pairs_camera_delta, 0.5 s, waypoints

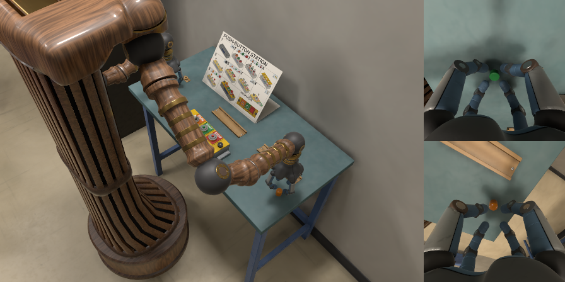R 298 182 1609, -1 62 78, 32 74 -59, 46, tips 0 -33 179, 33 0 179, 0 33 179, -32 0 179. L -232 -319 2090, -1 62 78, 12 -77 62, 44, tips 0 32 179, 32 0 179, 0 -32 179, -32 0 179. Base. Camera 1458, 1 -62 -78

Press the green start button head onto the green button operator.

R: position x=+0 y=+0 z=+0 grip=+1 thumb thumb_x=+0 thumb_y=+0 thumb_z=+0 index index_x=+0 index_y=+0 index_z=+0 middle middle_x=+0 middle_y=+0 middle_z=+0 ring ring_x=+0 ring_y=+0 ring_z=+0 | L: position x=+0 y=+2 z=+2 rotation rx=+0.1 ry=+0.2 rz=+0.1 grip=-5 thumb thumb_x=+0 thumb_y=-3 thumb_z=+0 index index_x=-3 index_y=+0 index_z=+0 middle middle_x=+0 middle_y=+4 middle_z=+0 ring ring_x=+4 ring_y=+0 ring_z=+0 | base forward=+0 left=+0 turn_left=+0.0
